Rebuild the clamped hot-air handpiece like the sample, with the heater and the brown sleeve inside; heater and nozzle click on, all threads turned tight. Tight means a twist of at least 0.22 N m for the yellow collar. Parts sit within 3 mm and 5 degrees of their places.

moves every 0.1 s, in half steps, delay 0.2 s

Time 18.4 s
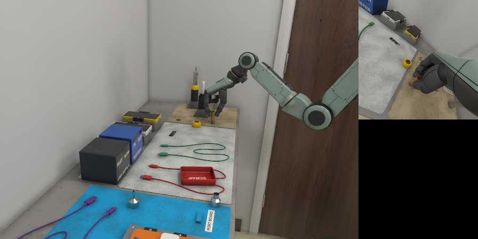C520 R538602553500600500402500522009t520543648i531572650m508570650r487549577e631586508

R499470502498500501500r500500497
R496446514r500501497
R491428526
R486414538r500501497
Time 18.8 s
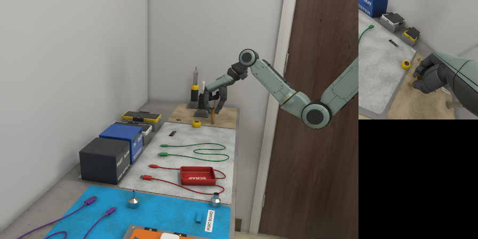C520 R538596554500600499402500522008t520543648i531571650m507570650r487549573e628584510

R482408545
R480404550r500501497
R482404551
R482404550
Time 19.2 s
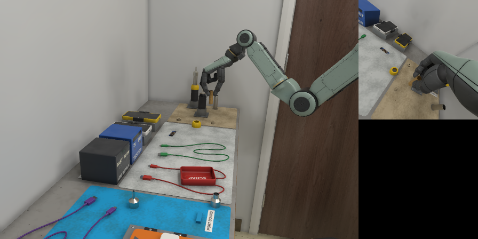C520 R535579562500600499402500522008t520543649i531571650m507570650r487550570e620576518

R480410552r500501498
R478428559
R477452561
R484494543
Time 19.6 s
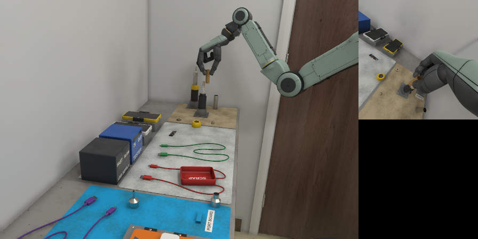C520 R530557576500600499402500522008t520543649i531571650m507569650r487551567e608558533

R493526519
R499528502
hold
hold
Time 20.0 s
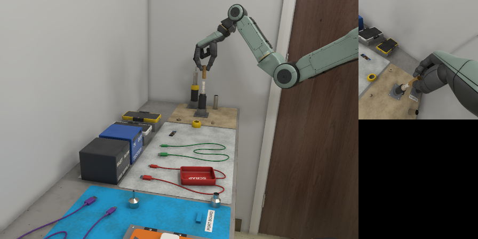C520 R528559582500600499402501522008t520543649i531571650m507569650r487551567e608555536

R500500500
hold
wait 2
R502502499501500504500
R504504499504500505500
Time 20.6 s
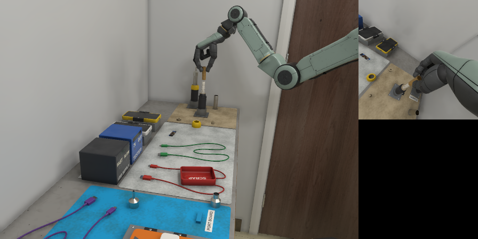C520 R527559582500600499402500522008t520543649i531571650m507569650r487551567e608556536

R504506499504500505500
R501504498
R500506500501500502500
R500508500
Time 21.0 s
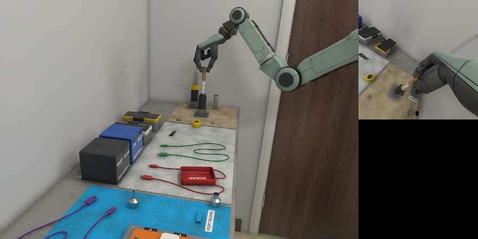C520 R528560581497600501403497522008t520543649i531571650m507569650r487551567e610558535

R500512500
R500510500
R500506500
hold
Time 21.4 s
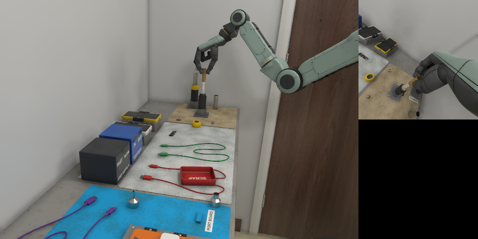C520 R528562581496600501403496522008t520543649i531571650m507569650r487551567e611559534

hold
hold
R500510500
R500520500
R500530500t500510497i499494498
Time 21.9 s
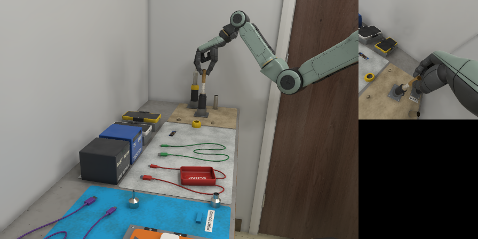C520 R528563581496600501403496522008t520543649i531571650m507569650r487551567e611560534

R500534500
R500536500
R501534498
R500526500
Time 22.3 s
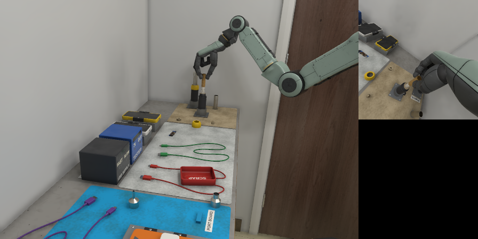C520 R528569581496600501403496522008t520543649i531571650m507570650r487551567e613563532

R500520500t500508498i499496499m500496498
R500514500t500503499i500499499m500499499
Rt500499500i500501500m500501500
R500500500
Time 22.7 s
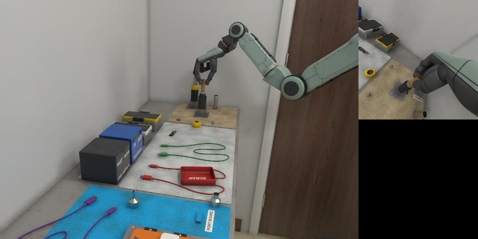C520 R528575581496600501403496522008t520543649i531571650m507570650r487551567e614565531

Rt500499500i500501500m500501500
Ri500501500m500501500
Rt500497500i500503500m500503500
Rt500492500i500507500m500508500r500499504
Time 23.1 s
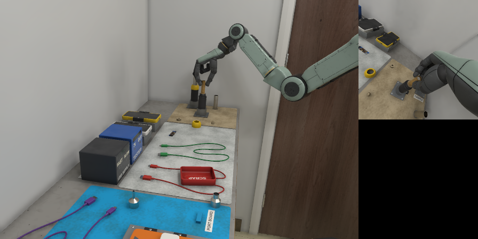C520 R528575581496600501403496522011t519541649i531572650m507571650r487551567e615566530

Rt500490500i500510500m500510500r500498506
Ri500507500r500499506
Ri500503500m501504500r500499507
Rt500499500i500499500m501500500r500499506
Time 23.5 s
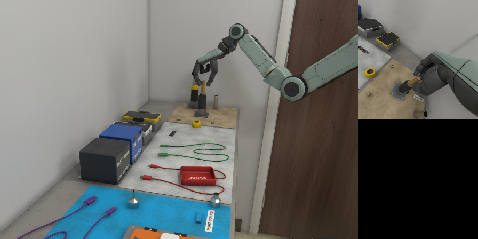C520 R528575581496600501403496522025t519535649i531579650m507578650r487550570e615566530

R499490498502500499500t500497500i500502500m500502500r500499506
R499476498505502496500m500502500
R499456498507502496500
R503442503509502495500
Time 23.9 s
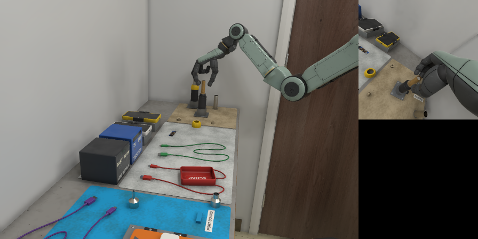C520 R528574581496600502403496522033t519530649i531582650m508582650r487549579e614565530

R515450523509502495500
R530474543506500494500
R540514557506500494500
R543548560507502496500
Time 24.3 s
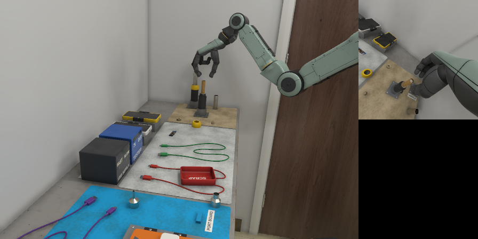C520 R529564583499600508403497523036t519529649i531584650m508584650r487549580e611561532

R543566558
R540566557
R539566553502500499500
R536564548
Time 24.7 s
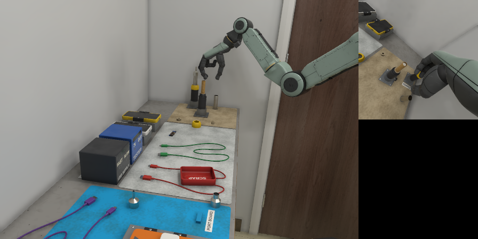C520 R538572596503599512403500524036t519529649i531584650m508584650r487549580e617563536

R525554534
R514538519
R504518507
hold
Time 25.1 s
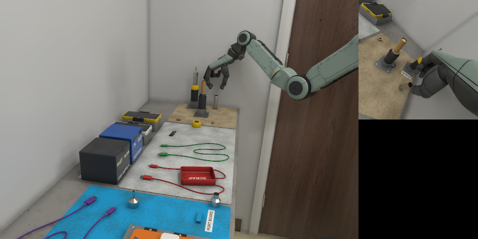C520 R546587607503599513403500524036t519529649i531584650m508584650r487549580e624567537

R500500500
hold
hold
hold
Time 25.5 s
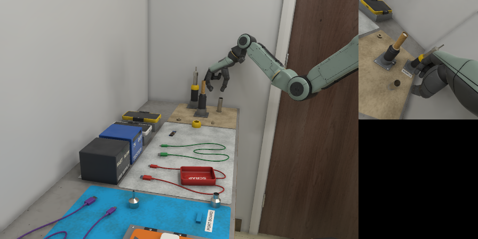C520 R546588608503599513403500524036t519529649i531584650m508584650r487549580e624567537

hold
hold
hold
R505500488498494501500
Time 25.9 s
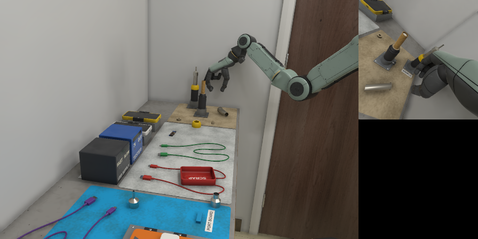C520 R546588608503599513403500524036t519529649i531584650m508584650r487549580e624567537

R508500477496486499500
R512500465496478499500
R518498455494472500500
R520504444491468499500
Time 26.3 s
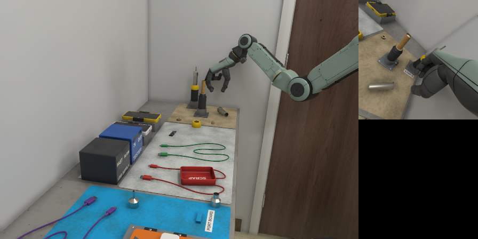C520 R547588605503599512402500519036t519529649i531584650m508584650r487549580e625568537

R522508437491466499500
R522518437491466499500
R521526439489466499500
R516534451489468499500
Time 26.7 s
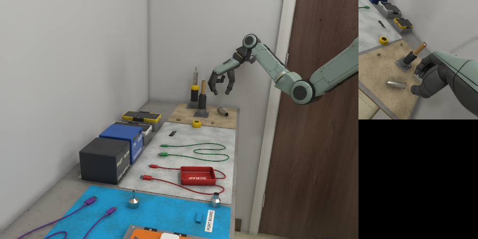C520 R552590591500600507400501493036t519529649i531584650m508584650r487549580e629572534

R512538465492472500500
R508536479494480500500
R505528488496488499500
R501514498
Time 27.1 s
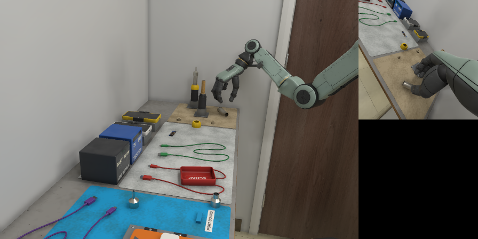C520 R555596582500600502404500472036t519529649i531584650m508584650r487549580e631574532

R500504500
hold
hold
hold
